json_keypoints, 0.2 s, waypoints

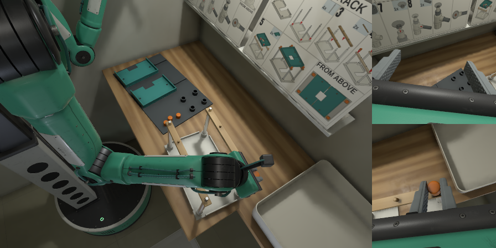R 456 -555 1023, 70 -17 -69, -22 -97 1, 21. L 556 154 1233, 75 -45 -48, -54 -84 -6, 110. Base. Camera 137 -609 1610, 34 44 -83, 84 -54 6
{"right": {"points": [372.3, -534.6, 1106.0, 460.9, -535.0, 1022.5, 451.7, -574.7, 1022.9]}, "left": {"points": [466.0, 208.0, 1290.9, 520.8, 99.2, 1229.4, 591.4, 208.0, 1237.2]}, "base": [0.0, 0.0, 0.000]}

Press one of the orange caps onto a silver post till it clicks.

{"right": {"points": [372.2, -533.3, 1092.7, 458.3, -543.9, 1009.3, 453.8, -563.4, 1009.5]}, "left": {"points": [465.7, 208.5, 1290.8, 520.5, 99.6, 1229.4, 591.2, 208.4, 1237.1]}}
